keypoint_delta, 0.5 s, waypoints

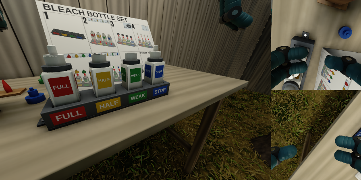R 199 -26 171, -1 100 0, -92 -1 39, 52, tips 0 -35 132, 12 34 134, -12 34 133. L -226 -23 181, 2 100 -3, -65 3 76, 23, tips 0 21 130, 12 -19 131, -12 -19 131. Base. Head 0 25. Camera 147, 0 42 91, 100 0 0

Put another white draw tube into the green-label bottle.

R500500500504500498496500501t500499500i500500500m500500500 L377500454501501500502500501t500500500i500500500m500500500 B500500500
